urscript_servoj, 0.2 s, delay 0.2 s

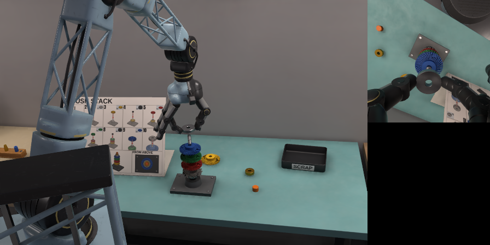R joints 48 24 10 110 -6 46 -126, 523 -388 250, 1 -1 -100, -2 100 -1, 39, tips 0 -33 175, 30 104 172, 0 30 178, -30 104 173. Torso joints 553. Camera -808 -191 975, 88 -12 -47, -18 -98 -8
servoj([0.8409, 0.4139, 0.1752, 1.9234, -0.0974, 0.8024, -2.2073])
rq_move(189)
set_thumb([0.000, -0.033, 0.175])
set_index([0.030, 0.104, 0.172])
set_middle([0.000, 0.030, 0.178])
set_ring([-0.030, 0.104, 0.173])
set_torso([0.553])

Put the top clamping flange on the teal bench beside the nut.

servoj([0.8769, 0.4786, 0.1408, 1.7936, -0.0833, 0.8691, -2.2907])
rq_move(214)
set_thumb([0.000, -0.018, 0.171])
set_index([0.030, 0.096, 0.176])
set_middle([0.000, 0.009, 0.171])
set_ring([-0.030, 0.108, 0.170])
